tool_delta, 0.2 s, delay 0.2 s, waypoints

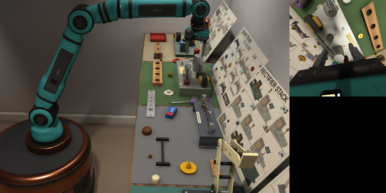R 257 614 1457, 0 100 0, -93 0 37, 68. Camera 1626, 1 51 86, 100 -1 0

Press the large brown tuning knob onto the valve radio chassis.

R574510494500501500500
